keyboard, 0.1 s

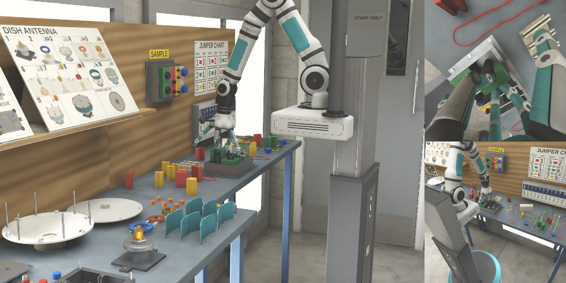R 31 442 2113, -11 99 -1, 40 5 91, 14, tips 0 -15 147, 97 -31 140, 9 12 147, -9 13 146, -97 -32 140. Base. Camera 540, 0 19 98, 100 0 0

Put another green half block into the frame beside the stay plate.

> f1 x14
